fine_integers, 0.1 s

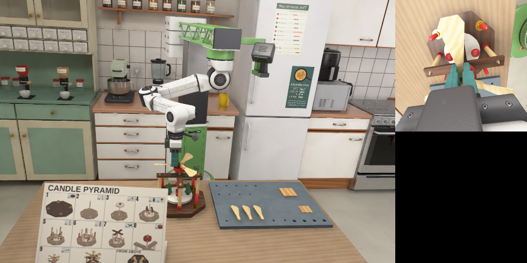R 632 -299 208, 0 -1 -100, -98 19 0, 11. Base. Camera 1811 -603 834, -88 30 -36, 30 95 6
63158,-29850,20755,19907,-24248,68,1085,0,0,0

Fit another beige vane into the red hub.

63181,-29894,20799,19829,-24168,257,0,16,-8,-2
